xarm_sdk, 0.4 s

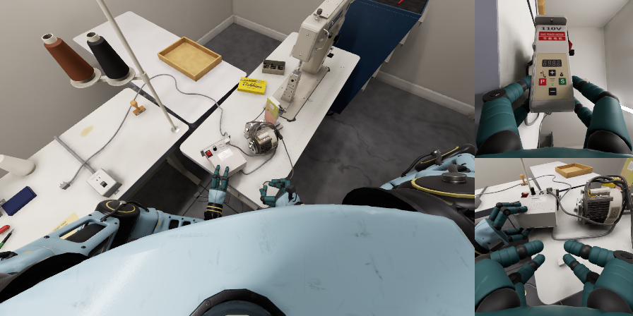R 262 -159 103, 81 41 -43, 40 -91 -10, 24, tips 19 -20 109, 19 20 109, -19 23 132, -19 -22 131. L 365 -5 68, 93 -38 6, -6 -1 100, 49, tips 19 29 131, 19 -36 131, -19 -35 131, -19 29 131. Base. Head -12 65. Camera 113 -14 715, 42 -9 -90, -21 -98 0
right.set_servo_cartesian([262.3, -158.9, 103.3, -166.6, -63.6, 11.9])
right.set_gripper_position(181)
right.move_thumb(18.6, -20.0, 109.2)
right.move_index(18.6, 19.9, 108.6)
right.move_middle(-18.6, 22.5, 131.6)
right.move_ring(-18.6, -22.4, 131.3)
left.set_servo_cartesian([364.7, -5.5, 67.8, 86.8, -1.9, 68.0])
left.set_gripper_position(370)
left.move_thumb(18.6, 29.3, 130.7)
left.move_index(18.6, -35.5, 130.7)
left.move_middle(-18.6, -35.3, 130.8)
left.move_ring(-18.6, 29.4, 130.6)
base.move(0.0, 0.0, 0.0)
head.move(-11.9, 64.6)

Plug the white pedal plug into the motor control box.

right.set_servo_cartesian([261.5, -160.7, 99.7, -180.9, -65.4, 28.7])
right.set_gripper_position(180)
right.move_index(18.6, 19.9, 108.7)
right.move_middle(-18.6, 22.6, 131.5)
right.move_ring(-18.6, -22.7, 132.0)
left.set_servo_cartesian([364.5, -5.1, 70.2, 85.5, -1.9, 68.1])
left.set_gripper_position(255)
left.move_thumb(18.6, 9.8, 124.7)
left.move_index(18.6, 1.0, 119.7)
left.move_middle(-19.6, 1.8, 119.8)
left.move_ring(-18.6, -3.0, 116.2)
base.move(-0.1, -0.1, 0.0)
